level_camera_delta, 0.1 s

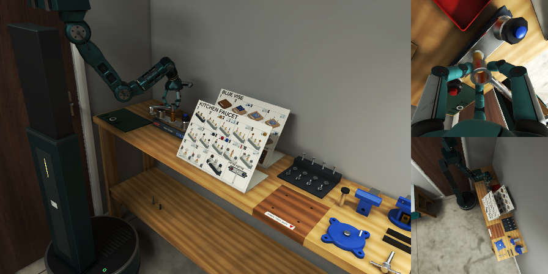R -145 633 1613, 0 99 -12, -45 -10 -89, 34, tips 0 -23 151, 22 13 152, -24 14 152. Base. Camera 791, 2 45 89, 100 -5 0

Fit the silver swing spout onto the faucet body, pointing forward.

R499510499499500500485t500527486i452480458m548478457 B500500500
